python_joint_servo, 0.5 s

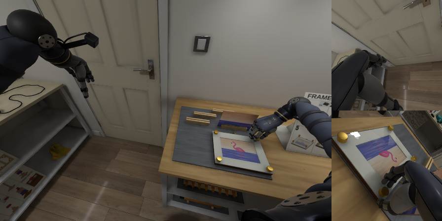R joints 11 72 -4 58 105 -101 -111, 367 -599 46, 0 0 -100, 10 99 0, 30, tips 15 24 124, 24 69 125, 6 69 125, -10 40 66, -22 39 59. L joints 92 32 -63 93 61 -97 52, 610 142 341, 0 0 -100, -100 0 0, 96, tips 15 12 123, 21 -106 124, 4 -106 125, -13 -107 122, -28 -104 102. Torso joints 666. Base. Camera 131 -24 585, 72 -21 -66, -28 -96 0
right.servo_j([0.198, 1.249, -0.078, 1.010, 1.833, -1.759, -1.933])
right.gripper.move(0.030)
right.move_thumb(0.015, 0.024, 0.124)
right.move_index(0.024, 0.069, 0.125)
right.move_middle(0.006, 0.069, 0.125)
right.move_ring(-0.010, 0.040, 0.066)
right.move_little(-0.022, 0.039, 0.059)
left.servo_j([1.612, 0.564, -1.096, 1.615, 1.069, -1.700, 0.899])
left.gripper.move(0.096)
left.move_thumb(0.015, 0.012, 0.123)
left.move_index(0.021, -0.106, 0.124)
left.move_middle(0.004, -0.106, 0.125)
left.move_ring(-0.013, -0.107, 0.122)
left.move_little(-0.028, -0.104, 0.102)
torso.move(0.666)
base.move(0.000, 0.000, 0.000)

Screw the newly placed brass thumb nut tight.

right.servo_j([0.197, 1.248, -0.076, 1.009, 1.831, -1.754, -1.924])
right.gripper.move(0.018)
right.move_thumb(0.015, 0.030, 0.124)
right.move_index(0.024, 0.062, 0.125)
right.move_middle(0.006, 0.062, 0.125)
right.move_ring(-0.010, 0.041, 0.066)
right.move_little(-0.021, 0.039, 0.059)
